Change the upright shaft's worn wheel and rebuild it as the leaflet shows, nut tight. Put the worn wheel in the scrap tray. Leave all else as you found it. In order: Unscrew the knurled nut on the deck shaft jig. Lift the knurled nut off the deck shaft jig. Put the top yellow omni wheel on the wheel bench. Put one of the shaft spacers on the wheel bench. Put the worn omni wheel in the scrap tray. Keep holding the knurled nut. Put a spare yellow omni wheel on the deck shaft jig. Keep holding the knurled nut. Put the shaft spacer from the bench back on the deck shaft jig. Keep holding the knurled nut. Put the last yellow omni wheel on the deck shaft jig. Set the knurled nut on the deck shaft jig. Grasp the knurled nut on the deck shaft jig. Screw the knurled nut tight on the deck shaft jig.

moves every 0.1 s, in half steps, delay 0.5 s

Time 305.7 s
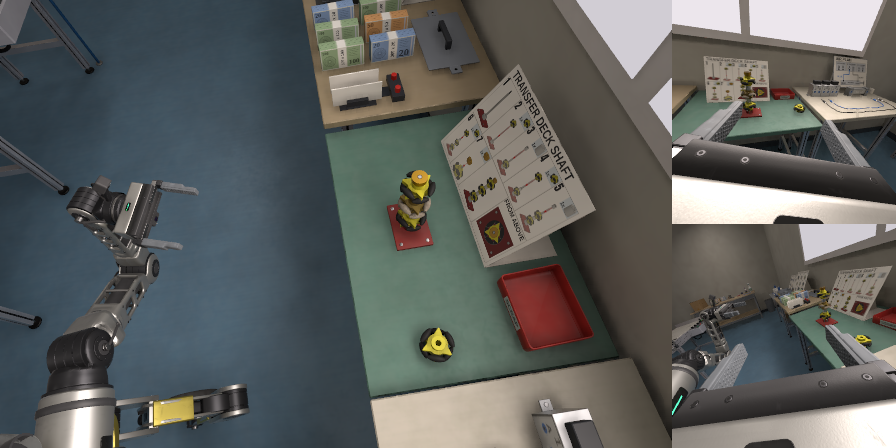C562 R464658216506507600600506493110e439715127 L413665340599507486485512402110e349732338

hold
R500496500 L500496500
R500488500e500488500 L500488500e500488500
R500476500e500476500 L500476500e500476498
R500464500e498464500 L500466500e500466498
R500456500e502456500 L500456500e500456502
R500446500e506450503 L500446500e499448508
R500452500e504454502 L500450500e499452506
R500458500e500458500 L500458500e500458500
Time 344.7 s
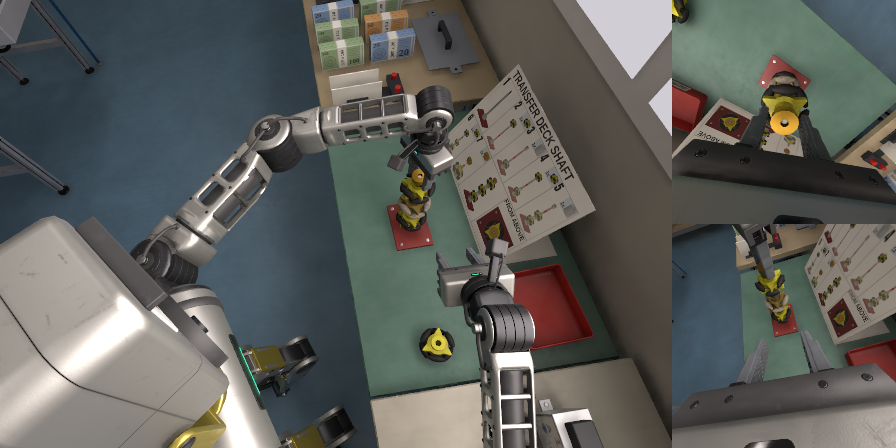C562 R544671320492565575599500511046e545665213 L534681368501600500453500588043e463638363

L500500498500454500500
L500500498500408500500
L500500498500388500500
L500500500500388500500
L500500500500388500500
L500500500500388500500
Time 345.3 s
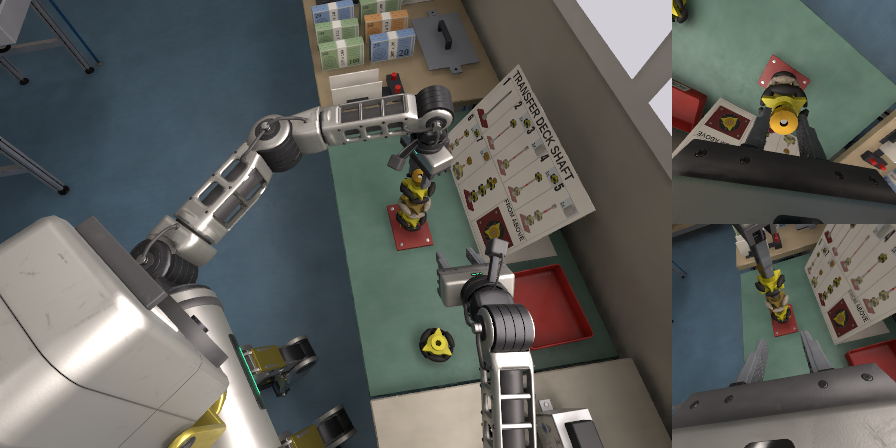C562 R544671320492565575599500511046e545665213 L534681368500600500450500587035e463638363

L500500500500386500500
L500500500500386500500
L500500500500388500500
L498500500500388500500
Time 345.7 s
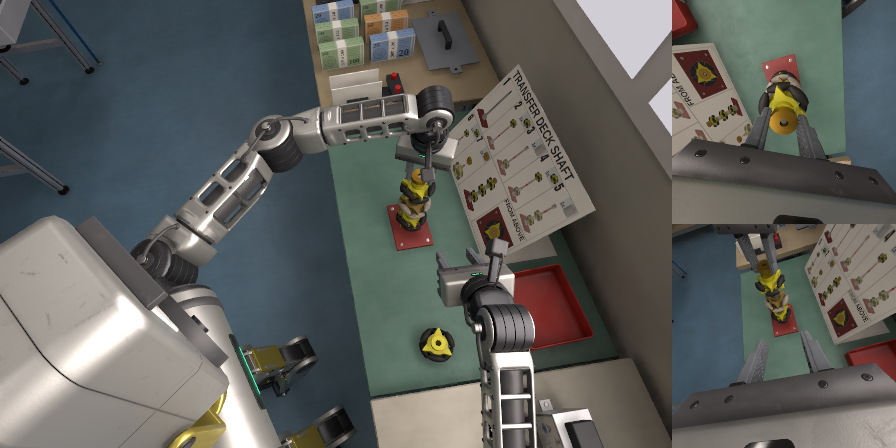C562 R545671320492565575599500511046e545665213 L534681368500600500403500524035e463638363

L498500500500388500500
L498500500500388500500
L498500498500388500500
L498500498500388500500
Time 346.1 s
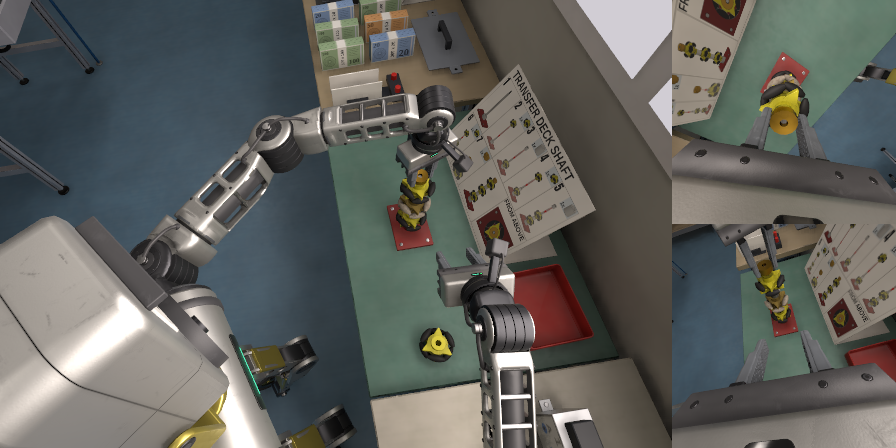C562 R545671320491565575599500511046e545665213 L534681368500600500417500444035e463638363

L498500498500388500500
L498500498500388500500
L498500498500388500500
L498500498500388500500
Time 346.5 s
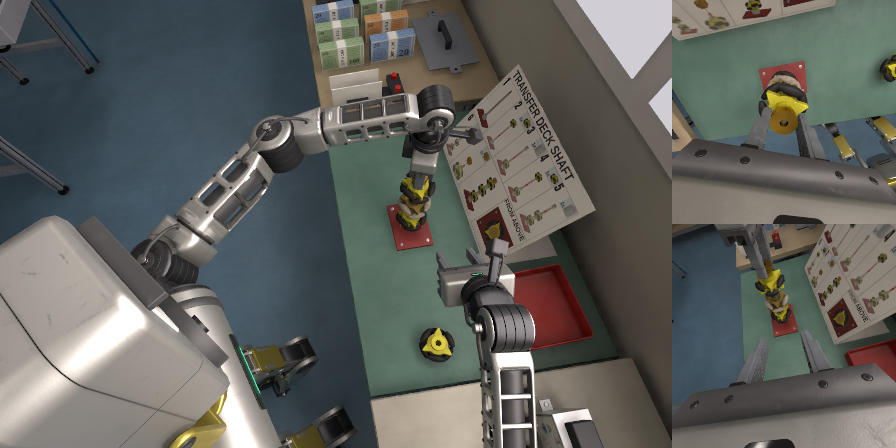C562 R545671320491565575599500511046e545665213 L534681369500600500485500401035e463638363

L498500498500388502500e502494498
L498500496500388502500
L498500496500388500500
L498500496500388500500
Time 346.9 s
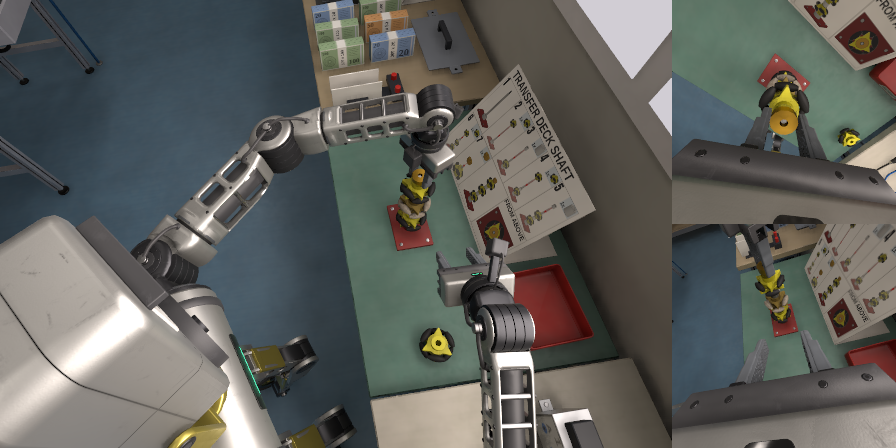C562 R545671320491565575599500511046e545665213 L534680369500600500563500422035e463638363

L500500496500388500500
L500500496500388500500
L500500496500388500500
L500500496500396500500
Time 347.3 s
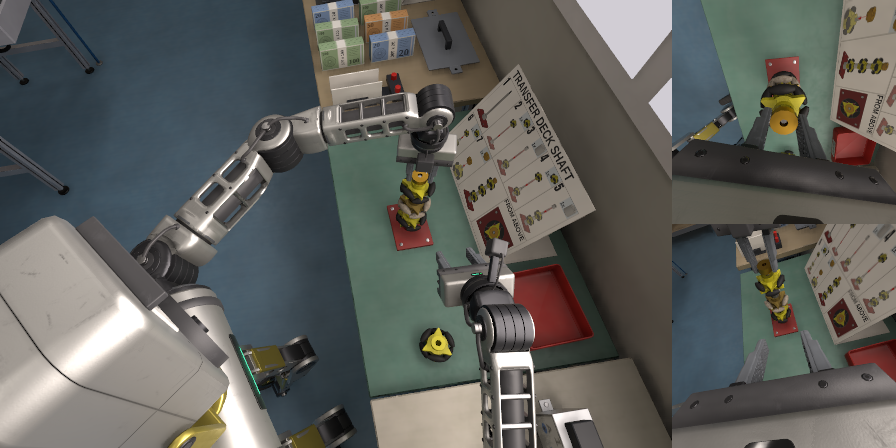C562 R545671320491565575599500511046e545666213 L534680369500600500600500494035e463638363

L500494498500434500500
L500488498
L500488498498496500500
hold
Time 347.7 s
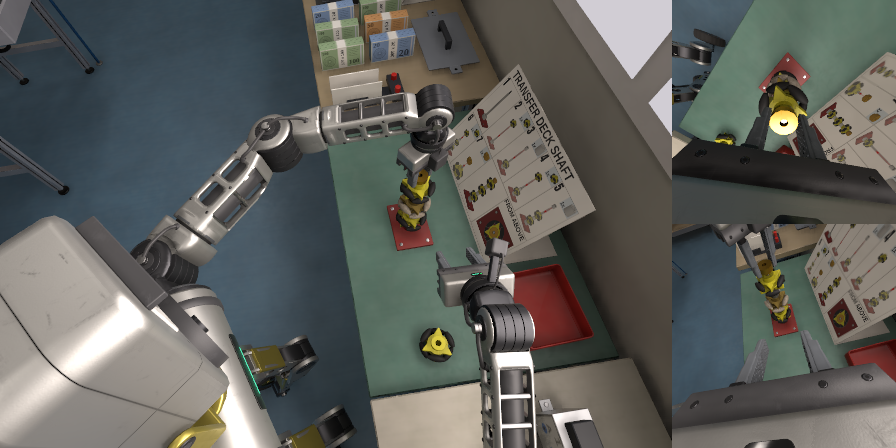C562 R544671320492565575599500511046e545665213 L534680369500600500572500570035e463638363

L500496498500500500500
hold
L500496498
L500488500
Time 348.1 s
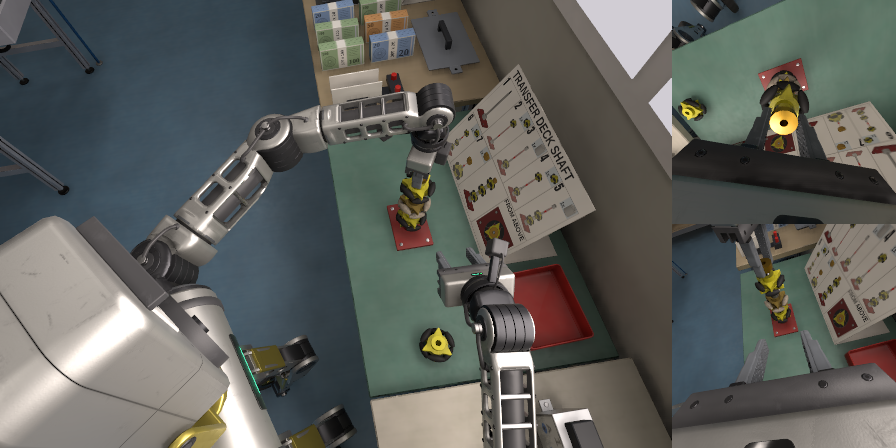C562 R545671320491565575599500511046e545666213 L534679368500600500539500592035e463637363

L500476500
L500458502
R500500502 L497448506
R496500518 L488452521506504497500
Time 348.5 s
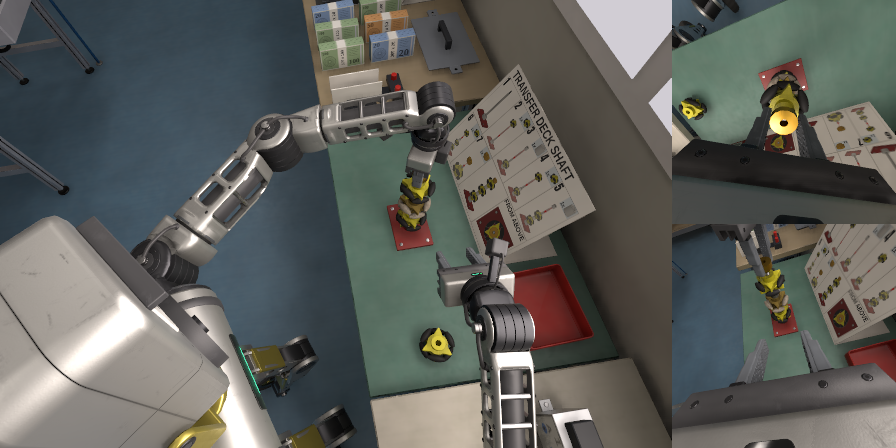C562 R545671320491565575599500511046e545665213 L534679368500600500539500592035e463637363

R490500539 L478466540515510493500
R484500565 L466482565521514490500
R480502583 L457494580525518488500
R477500594500500500500 L452498586527520488500
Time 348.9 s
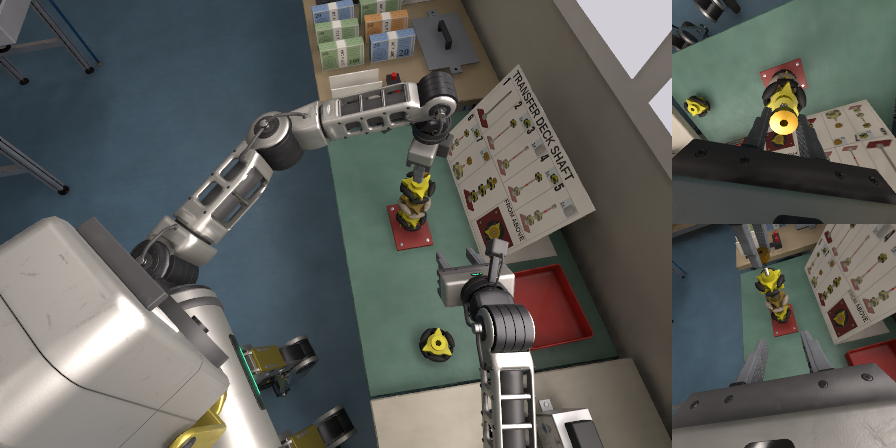C562 R545671320491565575599500511046e545665213 L534672369500600500539500592035e464634362

R477500598 L452498586527520488500
R477500600 L454498586527518488500
R477504598 L454498586527518486500
R480512591 L452498586527520486500
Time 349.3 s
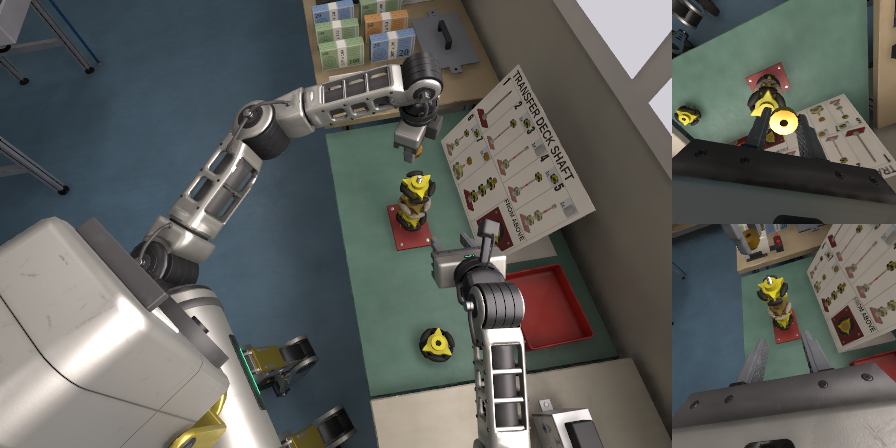C562 R542671330491565575599500512046e544665220 L529666379506599511546487588035e458631366

R485524579 L452498584529520487500
R490536563 L457498580527518488500e422512513
R494542546 L461496573525516490500
R497538532 L471496554519512492500
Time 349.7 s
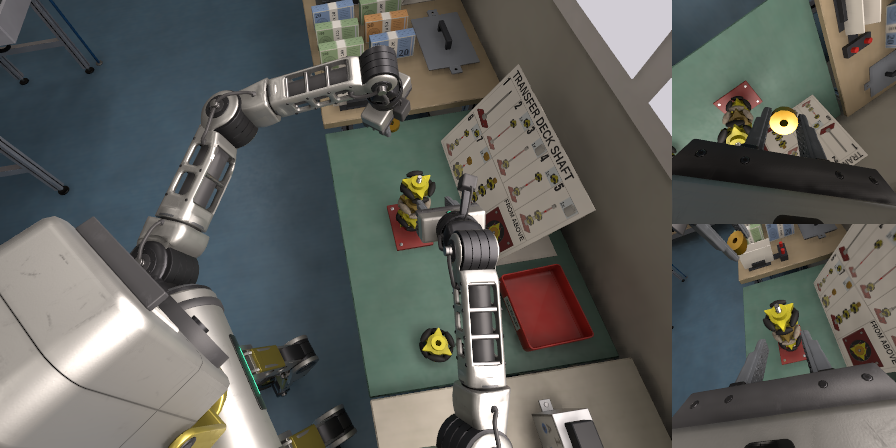C562 R537672351491565575599500512046e539661240 L518666398518594529556466576035e441633374

R498530520 L481498534513508493500
R499516510 L490498517
hold
hold
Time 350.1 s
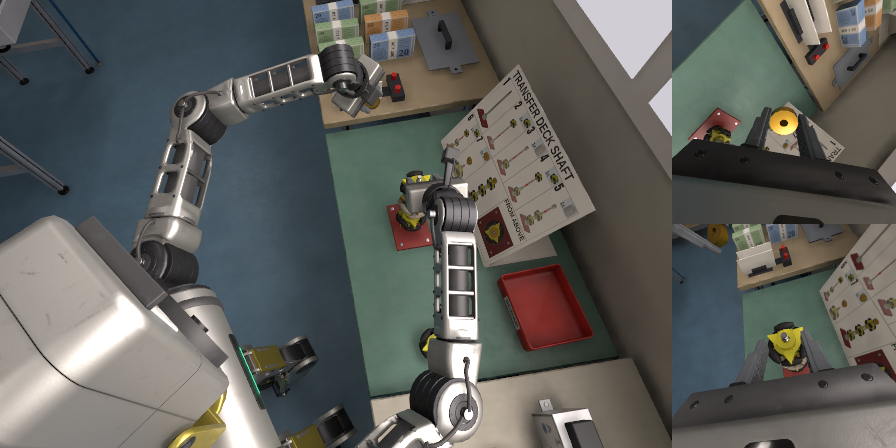C562 R534678367491565575599500512046e531659255 L509666415532584544561446558035e424636379

R500500500500500500475
hold
R500500500
hold
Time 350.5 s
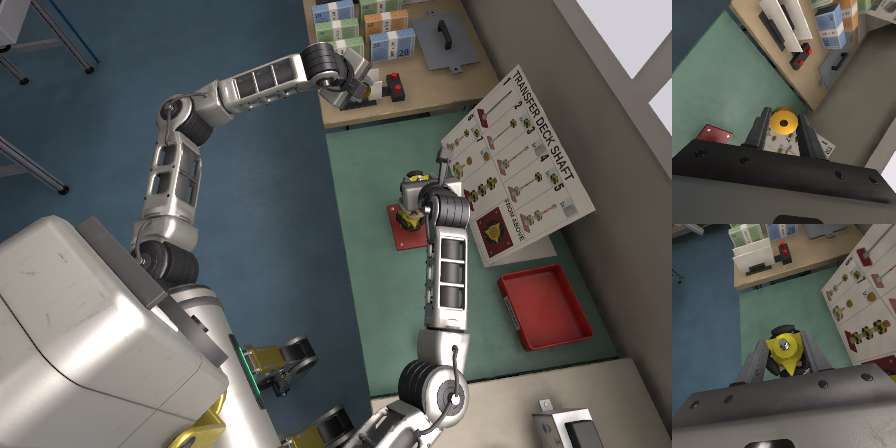C562 R534683371491565575599500512046e527660259 L505665422537579549562440551035e416638379

hold
hold
R500480500
R500456500
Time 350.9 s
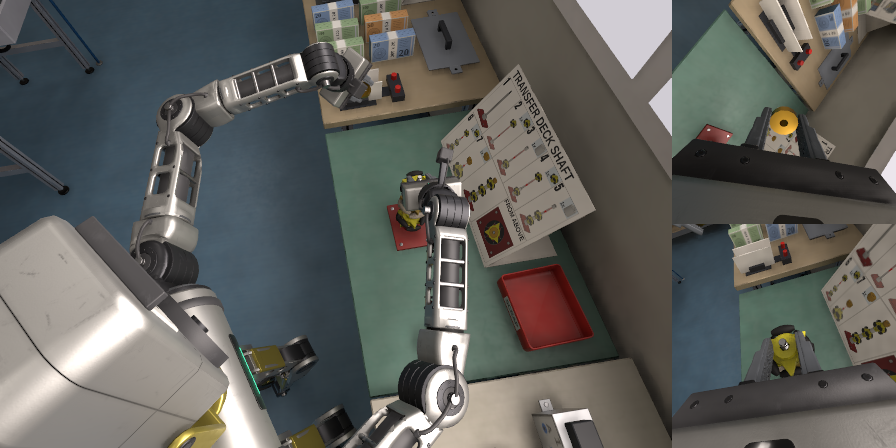C562 R534683371491565575599500512031e527660259 L505665422537579549562440551035e416638379

R500430500
R500418498
R503418492
R508428483
R520456458
R528484432
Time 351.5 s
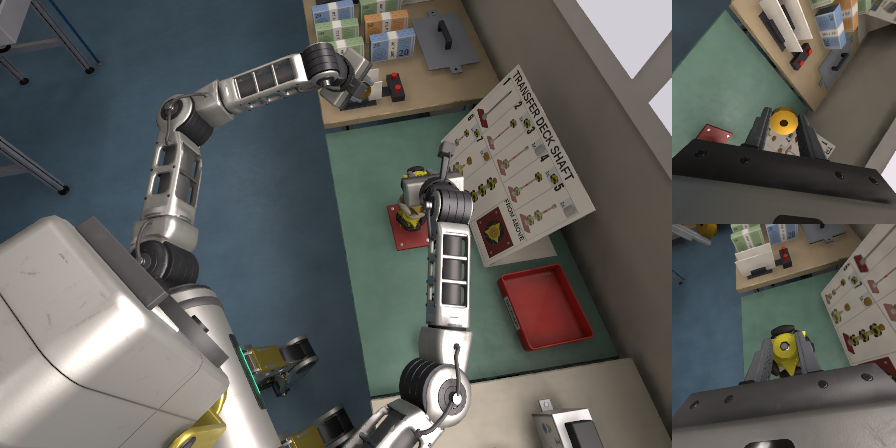C562 R534677371491565575599500512031e527658260 L505665422537579549562440551035e416638379

R538506415500502500500e551534426
R540520411500504500500e545542420
R535546421500510500500e535550421
R530568436500516502500
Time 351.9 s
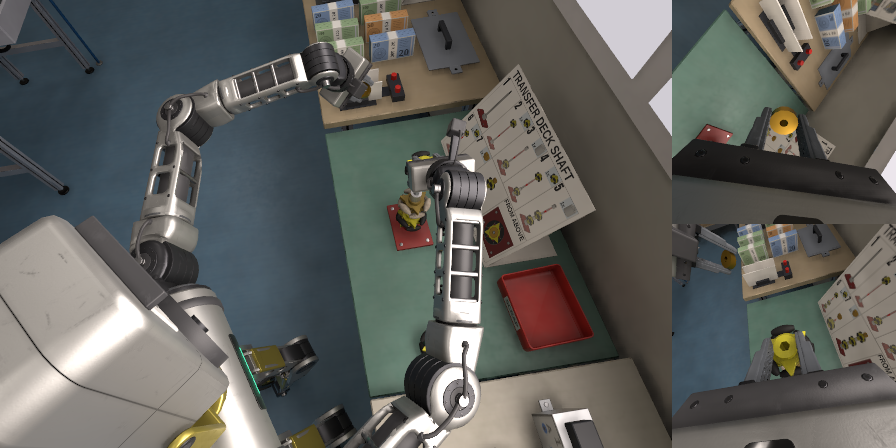C562 R535661368491565575599500512031e528649260 L505665422537579549562440551035e416638379

R522590458500522502500
R516602473500526500500
R512606481498528500500
R512604483498528500500
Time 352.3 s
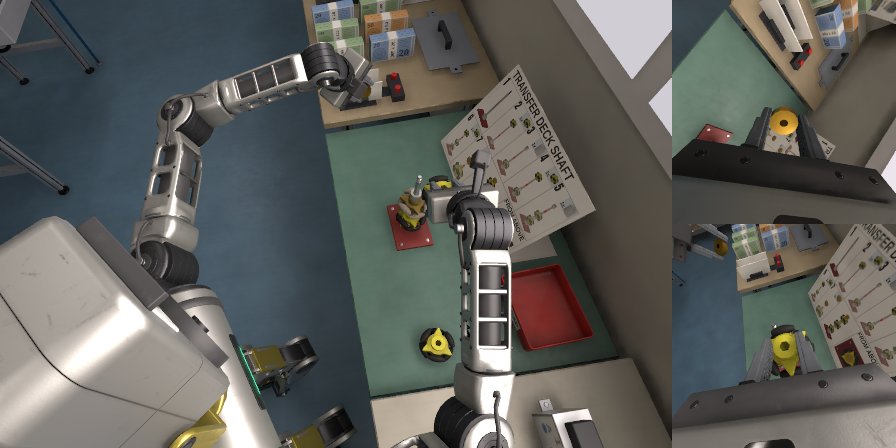C562 R543663350494565576600499509031e538654245 L505665422537579549562440551035e416638379

R512604483500528500500
R512606483500528500500
R512604483500528500500
R512602483500526500500
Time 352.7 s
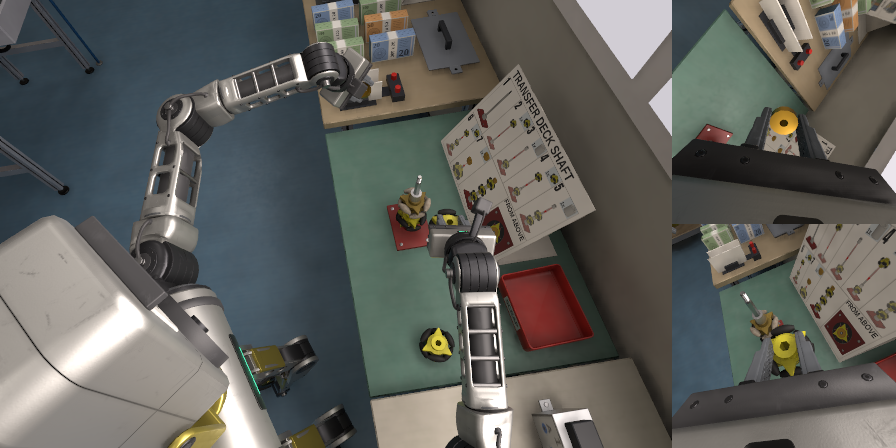C562 R547682342506565576600500492031e541666232 L505665422537579549562440551035e416638379

R507592487500518500500
R505578492500512500500
R502558496
R500540498
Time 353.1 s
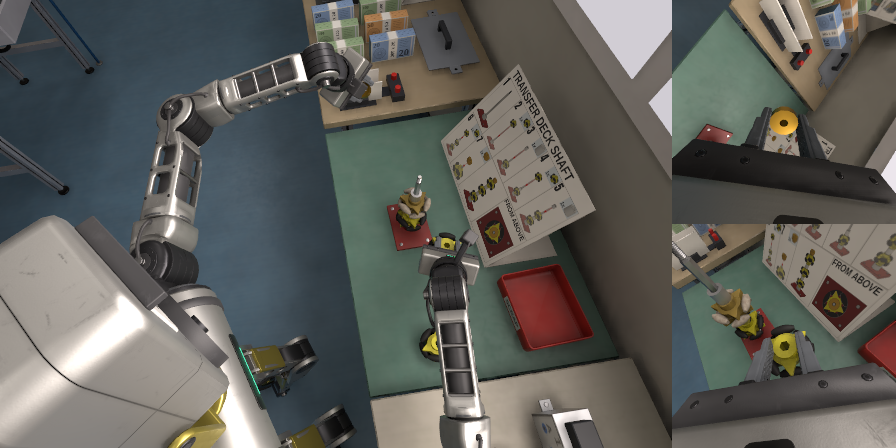C562 R550705339522566572596500471031e538678228 L505665422537579549562440551035e416638379

R500520498
hold
hold
R500500500500500500515
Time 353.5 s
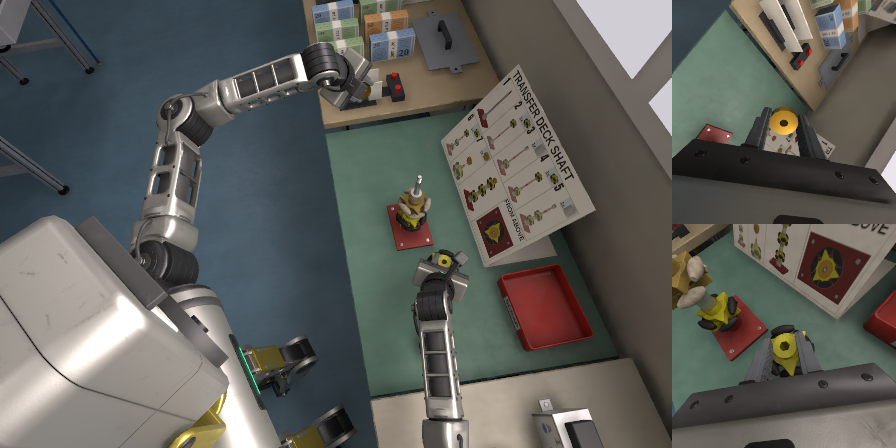C562 R552724336531566569591500459031e532688226 L505665422537579549562440551035e416638379

hold
hold
hold
R498498498
R497484494
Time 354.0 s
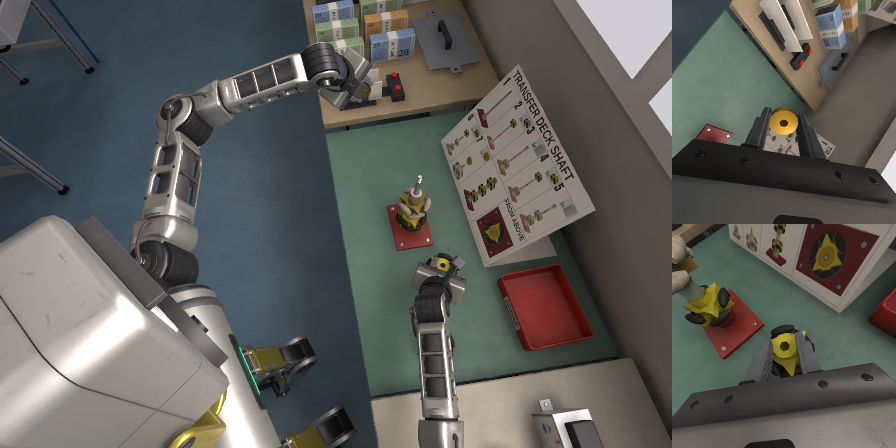C562 R552727336531566569591500459031e530690226 L505665422537579549562440551035e416638379

R493464489
R487440493500494500500
R478426504500486500497
R472428526500476500500
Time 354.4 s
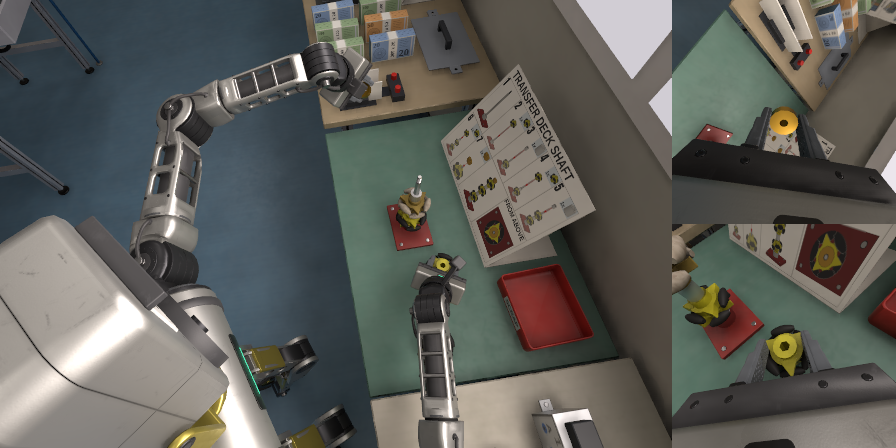C562 R552727336531565569591500459046e530690226 L505665422537579549562440551035e416638379

R468438545500468500500
R467444557500464500500
R466446559500464500500
R467446557500464500500
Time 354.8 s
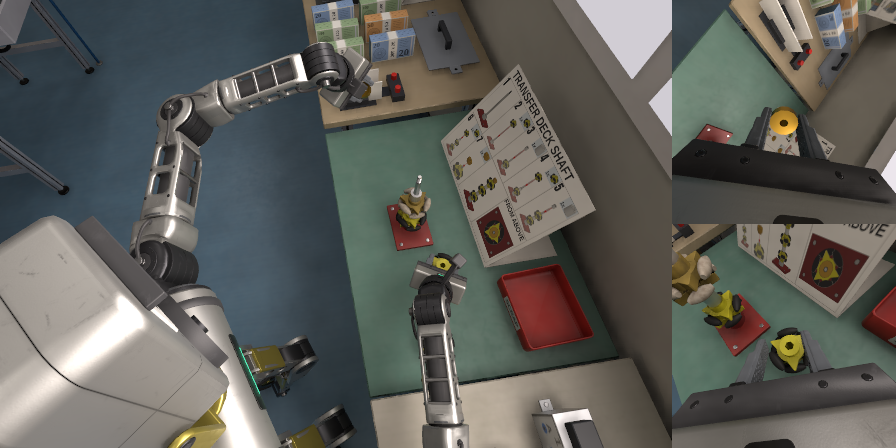C562 R549718335529565570593500462045e532688224 L505665422537579549562440551035e416638379

R469450557500464500497
R472462564502470500500
R476478568502478500500
R484496565500488500500
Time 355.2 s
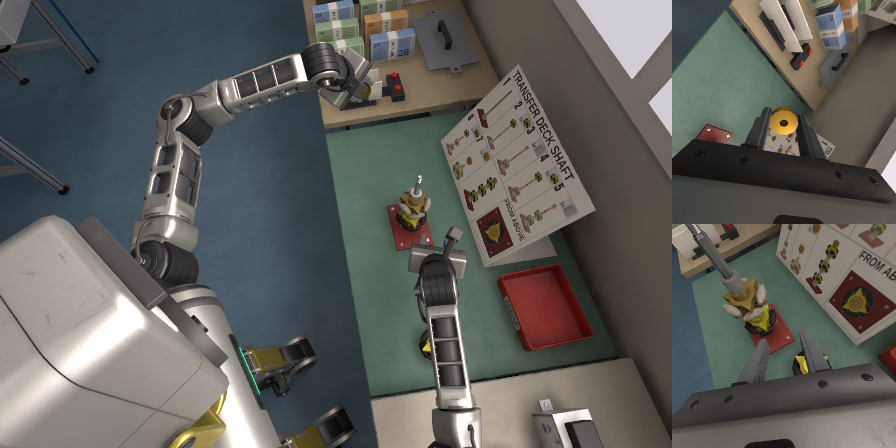C562 R542705344512565575599500484043e536680230 L505665422537579549562440551035e416638379

R491510555
R494514544
R497512532
R498506518
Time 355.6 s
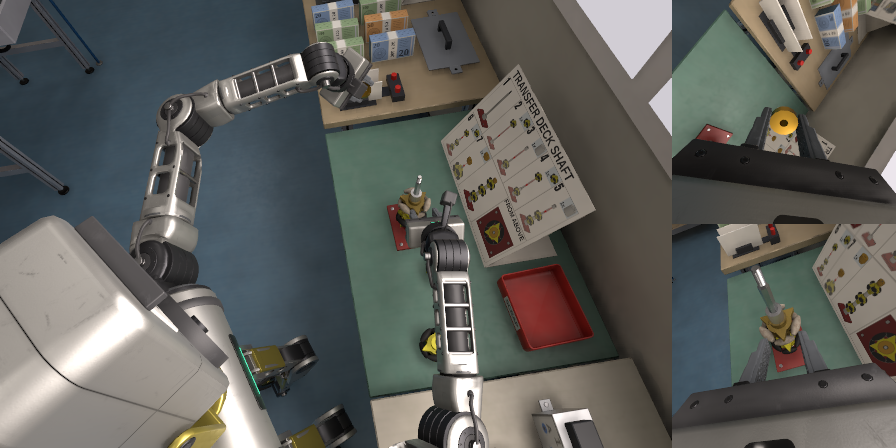C562 R536696358493565576600500508040e534671243 L505665422537579549562440551035e416638379

hold
hold
R502500500500500500475
hold
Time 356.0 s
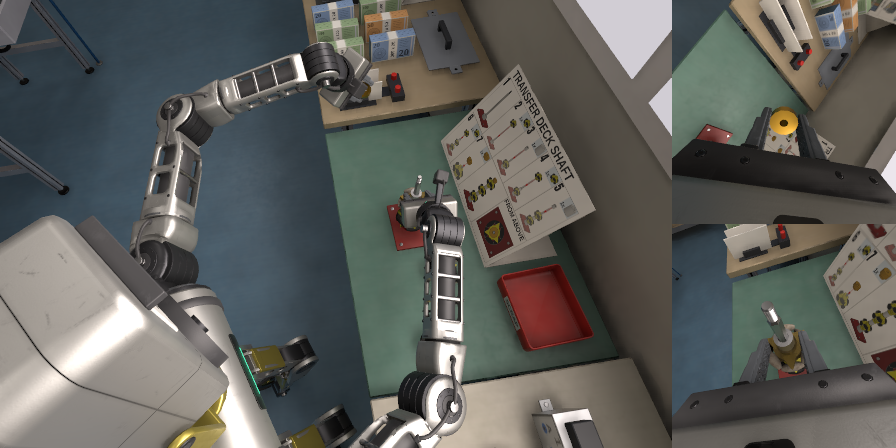C562 R534697369491566575599501512040e527668256 L505665422537579549562440551035e416638379

R500500500
hold
hold
hold
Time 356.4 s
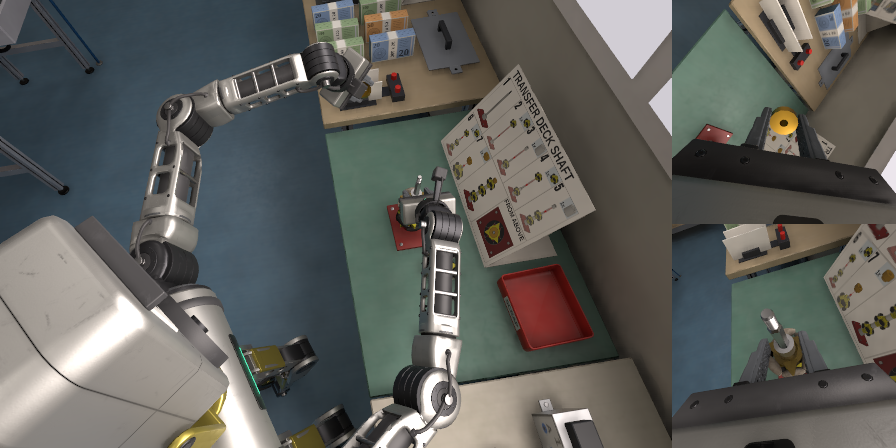C562 R534698370491565575599500512039e525667258 L505665422537579549562440551035e416638379

R500478500
R500454500
R500430500
R500416500
R500408500
R494410497
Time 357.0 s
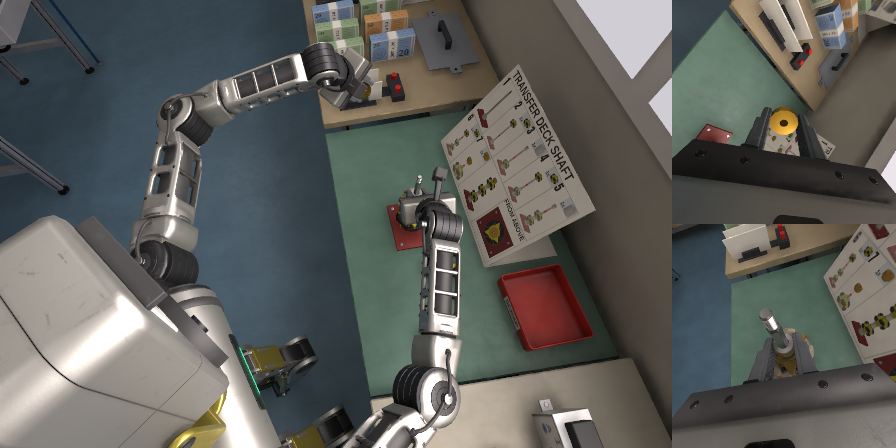C562 R534698370491565575599500512025e525667258 L505665422537579549562440551035e416638379

R479432488
R462456474
R441486461
R426506451
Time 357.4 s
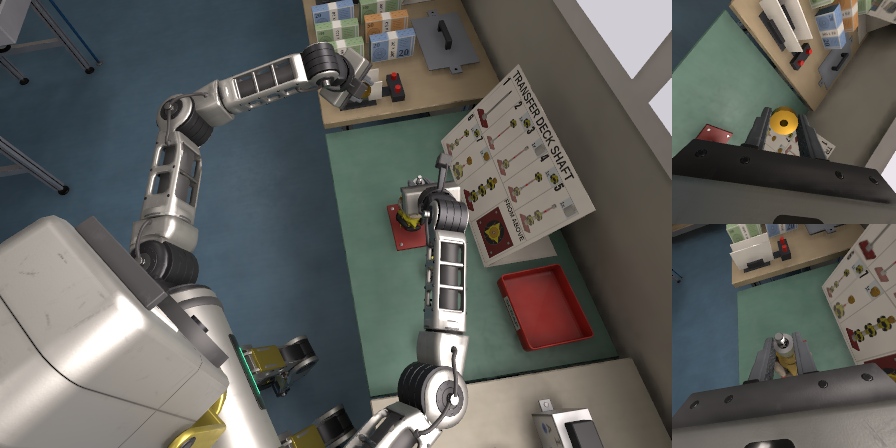C562 R534684370491565575599500512025e527660259 L505665422537579549562440551035e416638379

R430536453500502500500
R445560463500506500500
R466586477500508500500
R481600488500510500500
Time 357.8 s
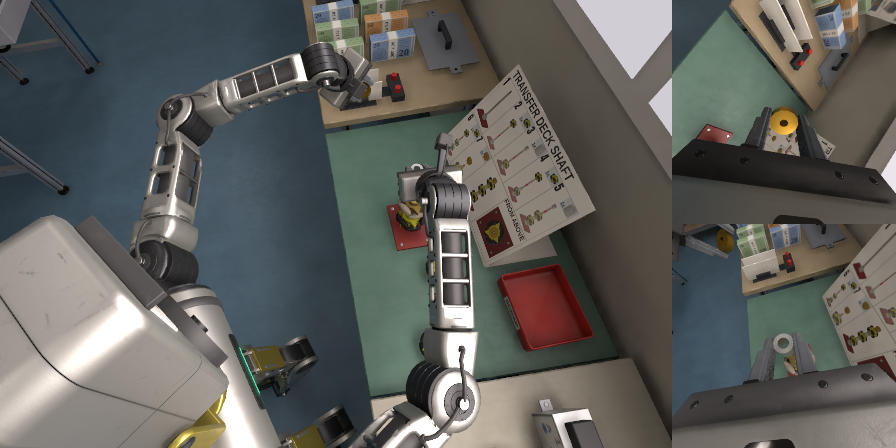C562 R530670368491565575599500512025e530654257 L505665422537579549562440551035e416638379

R489608493500510502500
R493610493500512500500
R495610493500512500500
R495608493500512500500
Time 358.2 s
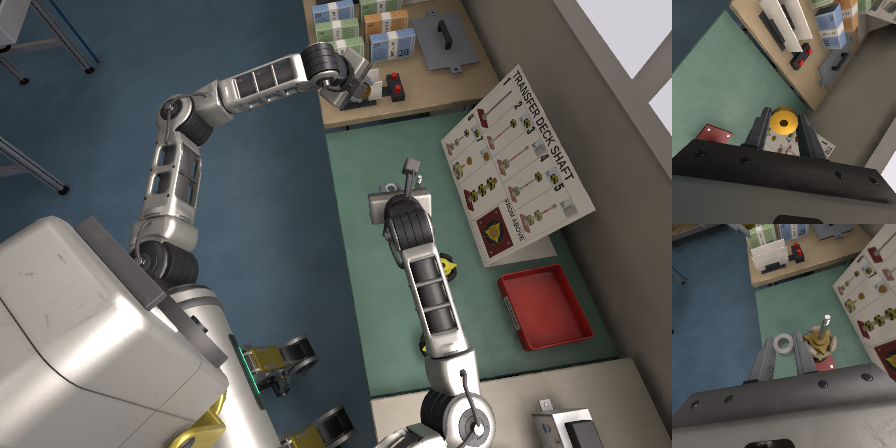C562 R516676358493565576600500509025e534660249 L505665422537579549562440551035e416638379

R494608495500512500500
R492606495500510500500
R494596495500508500500
R496582496500506500500
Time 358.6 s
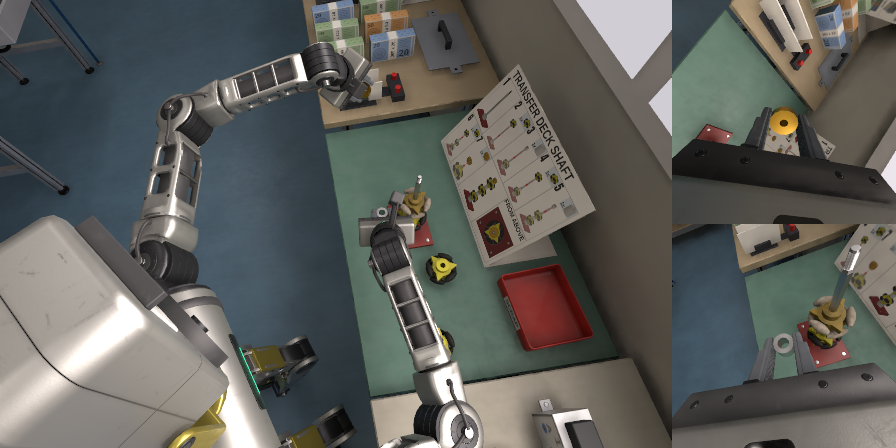C562 R513698356499565576600500501025e532673246 L505665422537579549562440551035e416638379

R498562498
R500542498
R500520500
R500506500
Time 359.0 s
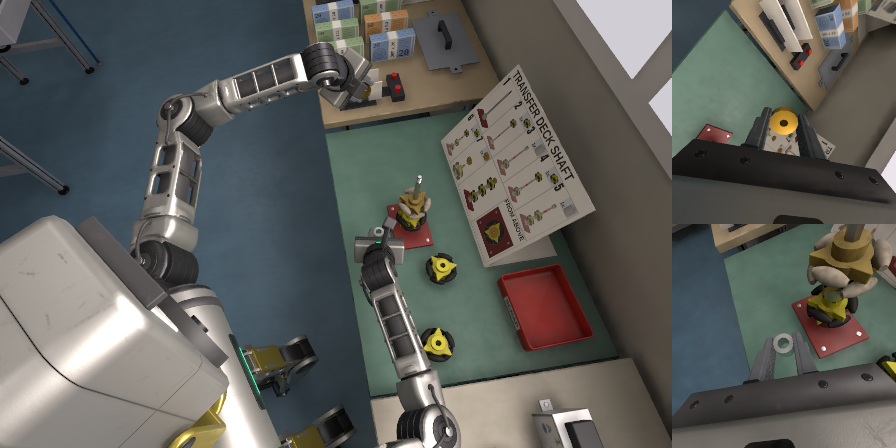C562 R511722355505565576600500493025e526686243 L505665422537579549562440551035e416638379

hold
hold
R500500500500500500515
hold
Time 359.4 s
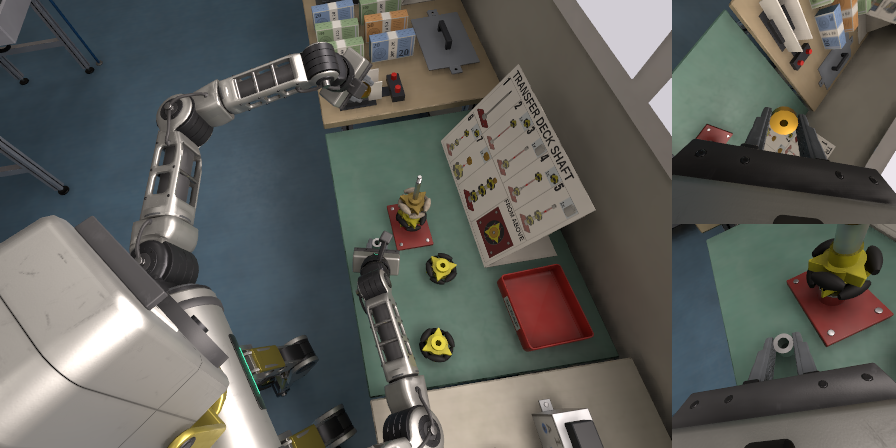C562 R511736355507565576600500490025e521692243 L505665422537579549562440551035e416638379

hold
R500500500
R501490494
R499470488
R501442484
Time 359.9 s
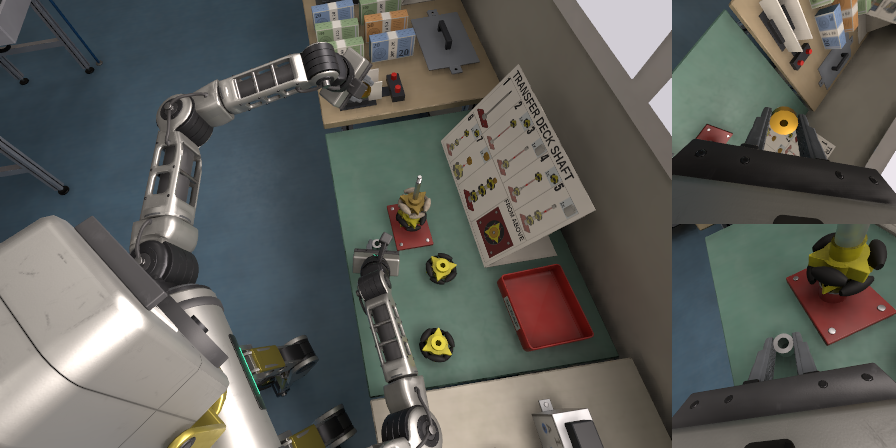C562 R511736355507565576600500490034e520692243 L505665422537579549562440551035e416638379

R507416487
R514400495e538454503
R521396510
R528398521
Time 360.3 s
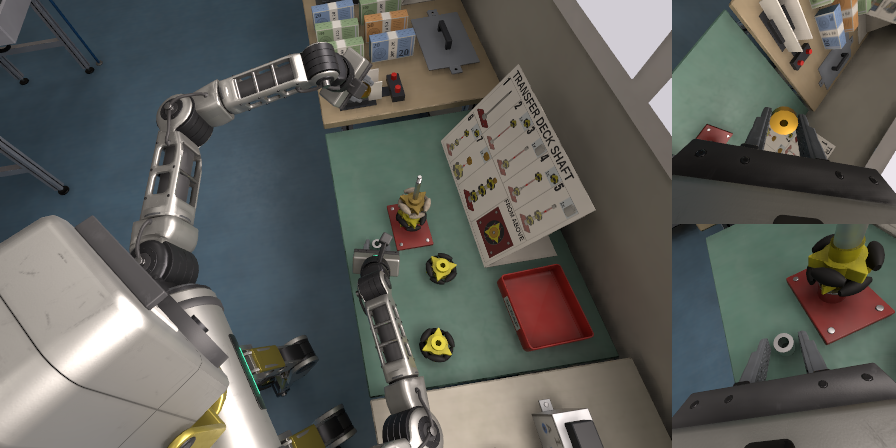C562 R511735354507565576600500490040e521692242 L505665422537579549562440551035e416638379

R532400525498498500500
R544420522498492500503
R561448514496482500500
R573478513496476500503
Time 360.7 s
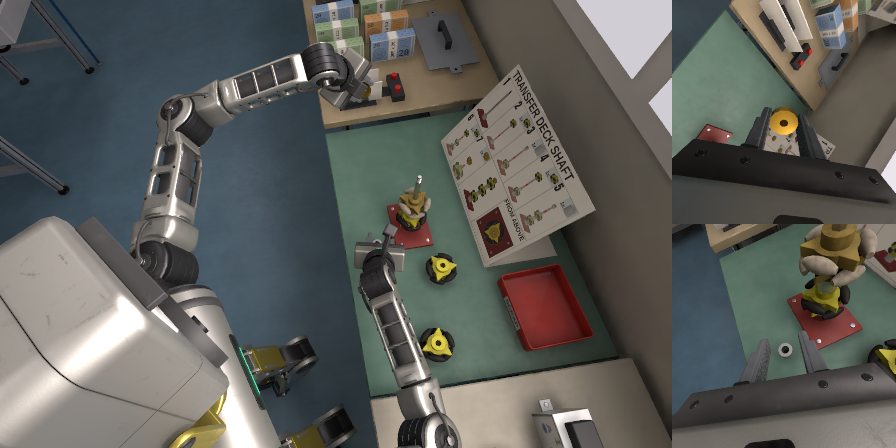C562 R513717352507565576600500490040e527686241 L505665422537579549562440551035e416638379

R571500518496474500500
R551514533496480500500
R524520546498488500500
R501518552
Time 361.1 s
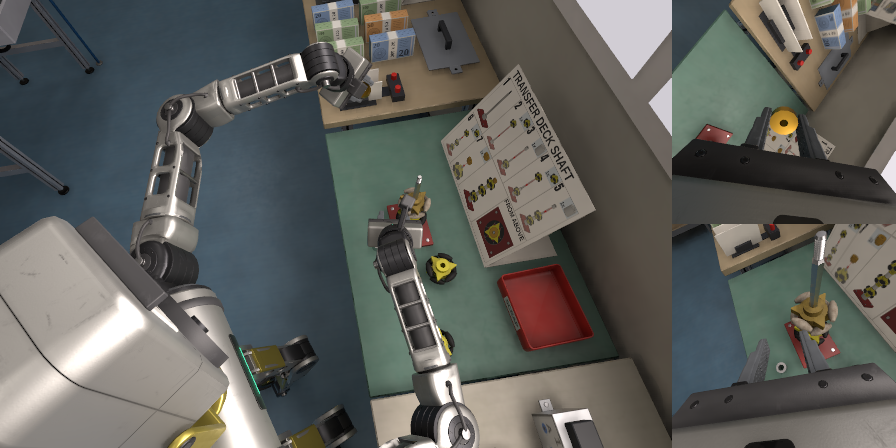C562 R521698357504566575600500495043e532674245 L505665422537579549562440551035e416638379

R496516546
R495512530
hold
R500500502
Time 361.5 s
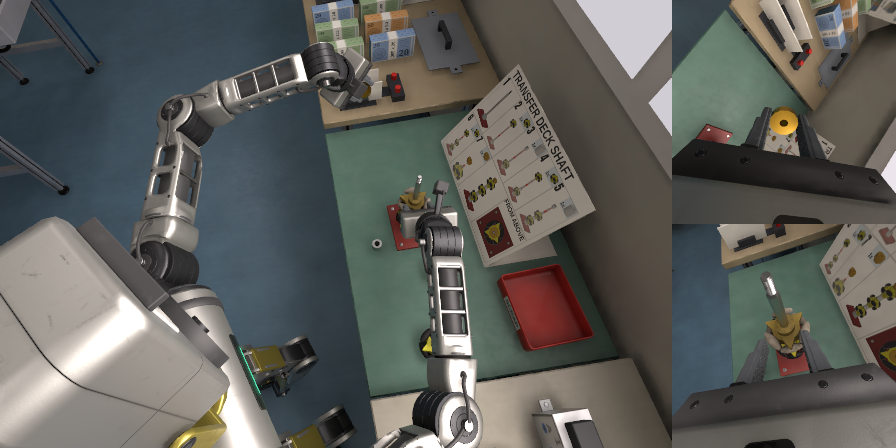C562 R534698362492569572599500510046e532668249 L505665422537579549562440551035e416638379

hold
R500500500500500500476
hold
hold
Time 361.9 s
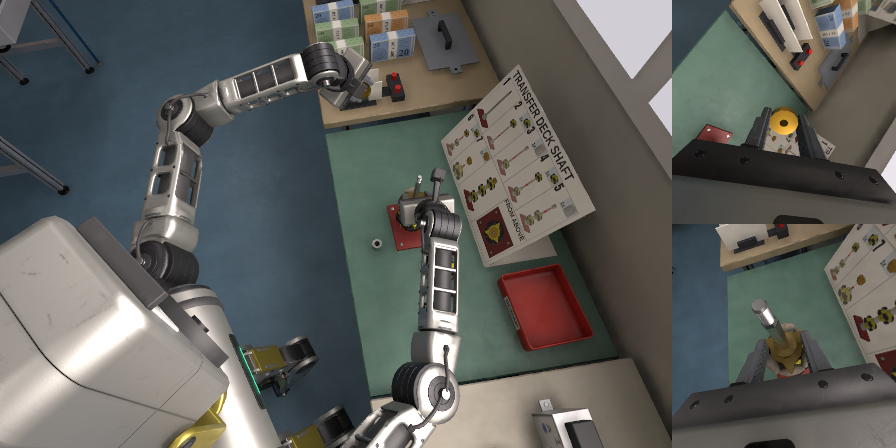C562 R534701370491569572599500512046e524666260 L505665422537579549562440551035e416638379

hold
hold
hold
R500478500
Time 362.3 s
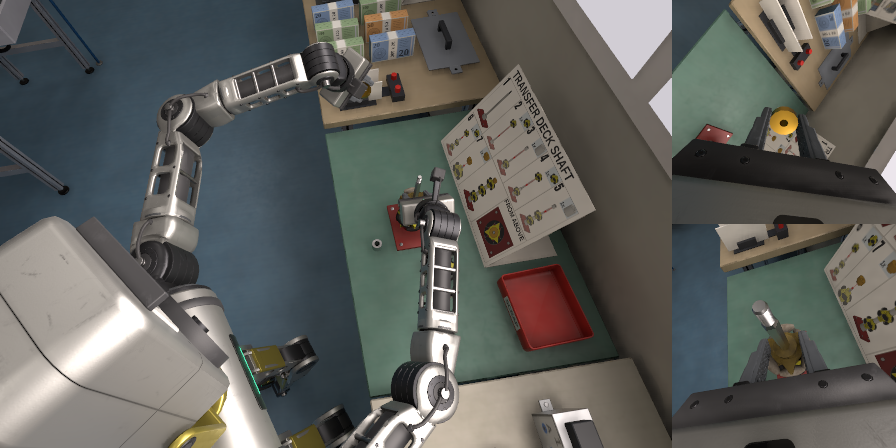C562 R534701370491569572599500512031e524666260 L505665422537579549562440551035e416638379

R500454500
R500426502
R500412500
R500404500
R500404500
R500404500
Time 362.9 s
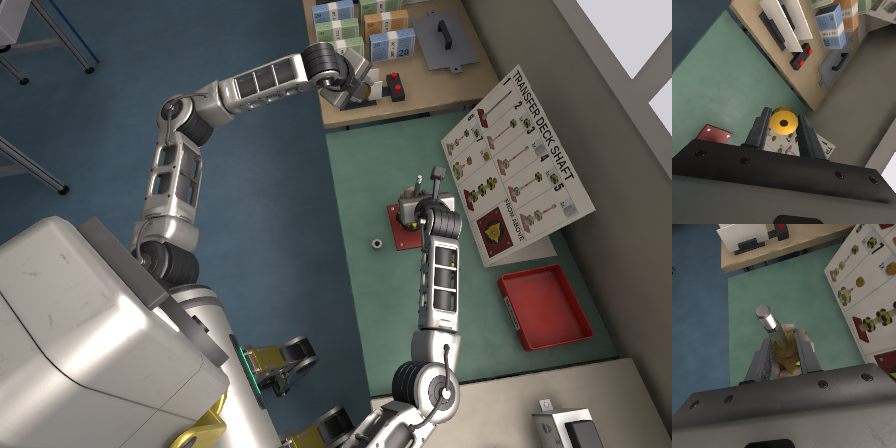C562 R534698370491569572599500512031e524665260 L505665422537579549562440551035e416638379

R502408498
R511422491
R526440478
R552466459
